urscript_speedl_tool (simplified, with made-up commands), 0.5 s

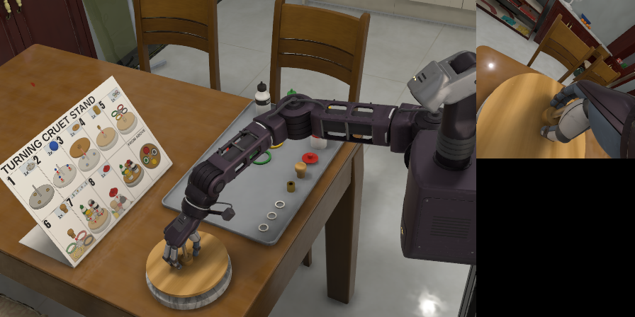R -210 1050 898, 0 100 0, -80 0 -60, 37, tips 13 14 105, 20 64 106, 5 64 106, -9 34 50, -18 34 45. Base. Camera 1901, -6 65 76, 100 9 0

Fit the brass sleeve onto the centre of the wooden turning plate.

speedl(in_tool([-0.001, 0.000, -0.085, 0.00, 0.00, 0.00]), a=5)
rq_move(139)
set_thumb([-0.001, 0.002, 0.000])
set_index([0.000, 0.000, 0.000])
set_middle([0.000, -0.002, 0.000])
set_ring([0.000, 0.000, 0.007])
set_little([0.001, -0.002, 0.005])
set_base([0.000, 0.000, 0.000])
